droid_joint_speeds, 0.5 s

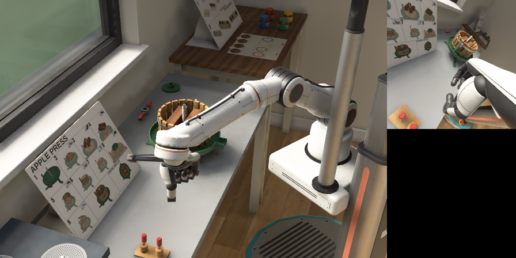R joints -92 50 49 -74 133 82, 136 642 157, -5 2 -100, 75 -66 -5, 14, tips 24 39 155, 26 87 155, 9 62 103, -15 57 92, -30 56 83. Torso joints 422. Base. Camera -811 1271 1148, 67 -50 -56, -60 -80 0

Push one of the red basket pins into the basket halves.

[-0.21, 0.26, -0.21, 0.04, -0.60, -0.31, 0.90, 0.001, -0.002, 0.003, -0.002, 0.010, 0.004, -0.001, 0.000, 0.002, 0.001, 0.000, 0.004, -0.001, 0.000, 0.003, 0.000, 0.000, 0.000, 0.000]
